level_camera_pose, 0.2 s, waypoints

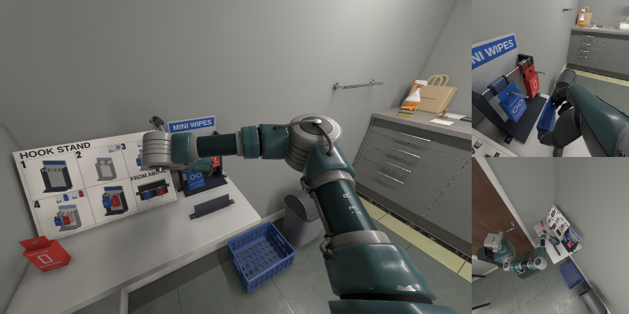R -145 324 480, -31 82 48, 84 0 54, 51, tips 15 12 124, 21 78 126, 4 78 125, -13 72 122, -27 74 109. Base. Head -24 30. Camera 510, 0 50 86, 100 0 0
R464581370469582548584500554051t500500500i500500500m500500500r500500500l500500500 B500500500 E500500

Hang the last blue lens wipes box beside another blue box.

R463581377473582551588500547037t500511499i500494499m500496499r500501500 E500501
